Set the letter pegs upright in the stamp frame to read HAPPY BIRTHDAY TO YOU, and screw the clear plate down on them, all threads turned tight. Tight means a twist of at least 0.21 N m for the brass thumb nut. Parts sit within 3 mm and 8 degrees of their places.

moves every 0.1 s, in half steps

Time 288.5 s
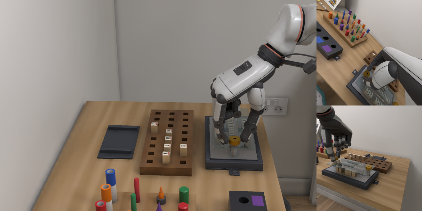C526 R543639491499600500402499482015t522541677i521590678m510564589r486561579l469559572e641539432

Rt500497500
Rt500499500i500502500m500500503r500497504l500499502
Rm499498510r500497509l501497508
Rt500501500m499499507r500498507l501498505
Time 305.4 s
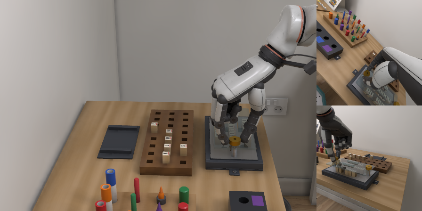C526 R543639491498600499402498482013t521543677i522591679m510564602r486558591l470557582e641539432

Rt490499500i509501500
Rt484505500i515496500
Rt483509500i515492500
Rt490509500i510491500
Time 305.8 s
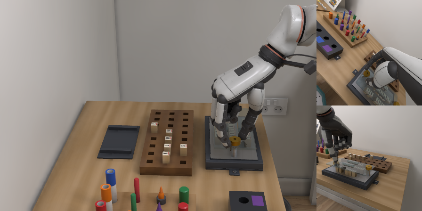C526 R543639491498600499402498482013t508543677i535590679m510564602r486558591l470557582e641539432

Rt499509500i502492499
Rt505509499i496491498
Rt507508499i495492498
Rt506503500i495494499
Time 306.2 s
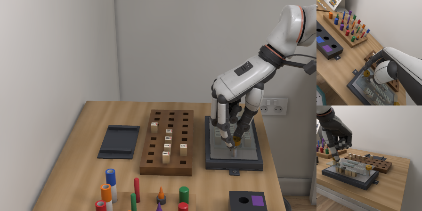C526 R543639491498600499402498482000t505553677i539582679m510564602r486558591l470557582e641539432

Rt507502500i496495498
Rt508501500i495496498
Rt509501499i493496498
Rt510502499i492496498
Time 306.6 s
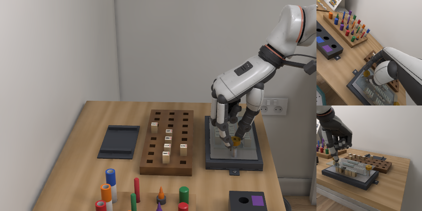C526 R543639491498600499402498482003t508550677i535585679m510564602r486558591l470557582e641539432

Rt511502498i492495497
Rt511504498i493494497
Rt510505498i494493498
Ri496493498
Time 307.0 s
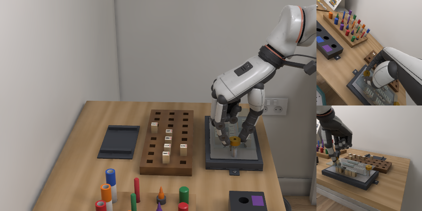C526 R543640491498600499402498482009t517545677i525588679m510564602r486558591l470557582e641539432

Rt503498500i497501500
Rt501495500i499504500
Rt500495500i501504500
Rt494498500i507502500
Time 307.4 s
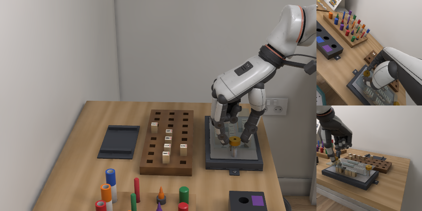C526 R543639491498600499402498482016t521541677i522592679m510564602r486558591l470557582e641539432

Rt486503500i513498500
Rt482508500i516493500
Rt487510500i512491500
Rt495509499i505492499
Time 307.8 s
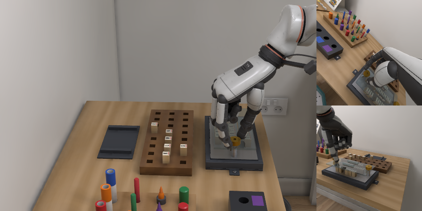C526 R543639491498600499402498482010t504545677i538588679m510564602r486558591l470557582e641539432

Rt503509499i498492498
Rt507508499i495492498
Rt507504501
Rt506502500i496495499
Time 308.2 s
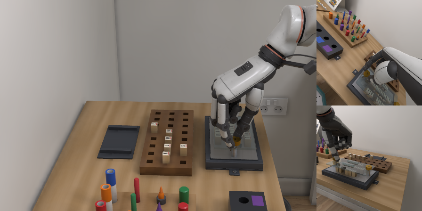C526 R543639491498600499402498482000t505553677i538582679m510564602r486558591l470557582e641539432

Rt507502500i495495498
Rt509501499i494496498
Rt510501499i493496498
Rt511502499i492496498
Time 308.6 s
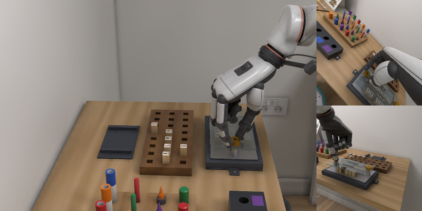C526 R543639491498600499402498482005t510549677i533586679m510564602r486558591l470557582e641539432

Rt511503499i492495498
Rt510505498i493494497
Rt509506498i495493498
Rt505499500i497500500
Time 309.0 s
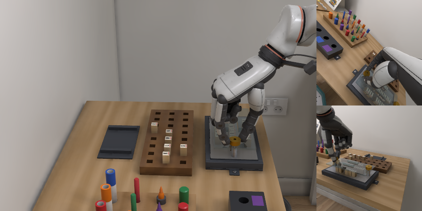C526 R543639491498600499402498482010t519545677i523589679m510564602r486558591l470557582e641539432

Rt503496500i499503500
Rt501495500i500504500
Rt497497500i504503500
Rt489500500i511500500
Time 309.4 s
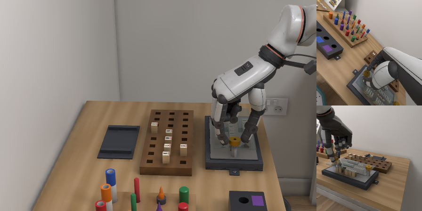C526 R543639491498600499402498482016t521541677i522592679m510564602r486558591l470557582e641539432

Rt483506500i515495500
Rt484509500i515492500
Rt492509499i508492499
Rt500509499i500492498
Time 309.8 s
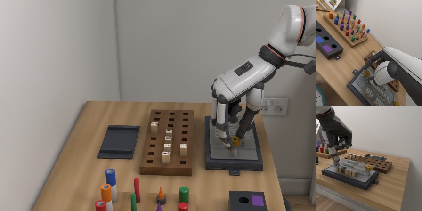C526 R543639491498600499402498482005t502548677i541585679m510564602r486558591l470557582e641539432

Rt505509499i495491498
Rt506508500i495492499
Rt506503500i496494499
Rt507502500i496495499
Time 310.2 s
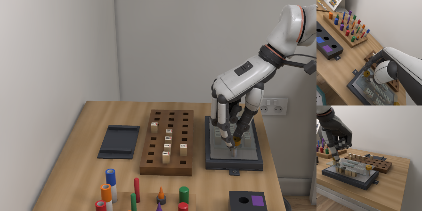C526 R543639491498600499402498482000t505554677i538582679m510564602r486558591l470557582e641539432

Rt508501499i494496498
Rt509501499i493497498
Rt511502499i493497498
Rt512503499i493496498
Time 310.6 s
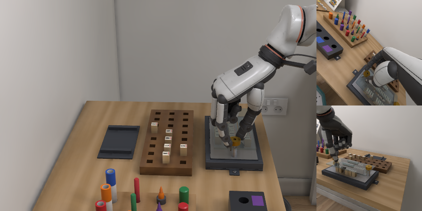C526 R543639491498600499402498482006t511548677i531587679m510564602r486558591l470557582e641539432

Rt512504499i493494498
Rt510505498i494493497
Rt508506498i496493498
Rt503497500i498502500
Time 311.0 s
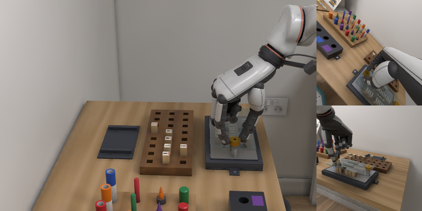C526 R543639491498600499402498482010t520545677i522589679m510564602r486558591l470557582e641539432

Rt501495500i499505500
Rt499495500i502504500
Rt492498500i508501500
Rt485503500i514497500
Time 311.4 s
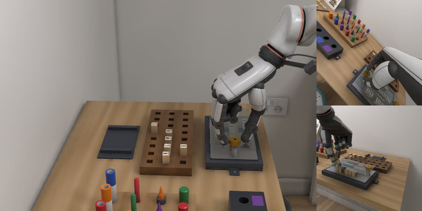C526 R543639491498600499402498482017t519540677i525593679m510564602r486558591l470557582e641539432

Rt483508500i516492500
Rt488510500i511491500
Rt497509499i503492499
Rt504509499i497492498
